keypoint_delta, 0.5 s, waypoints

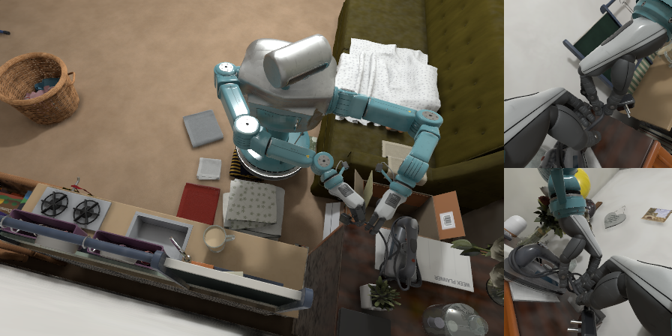R 400 924 290, 38 71 -59, 32 -70 -64, 1, tips 17 36 126, 22 53 126, 5 52 124. L 439 928 277, -16 93 -34, 53 37 76, 19, tips 15 -29 124, 21 -63 126, 4 -64 126. Camera 1798, 5 89 46, 100 -5 0

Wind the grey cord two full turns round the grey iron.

R500500500502496498499502504t502534485i496476489m500496497 L500500500491493487510506514t500492500i500511500m500511500
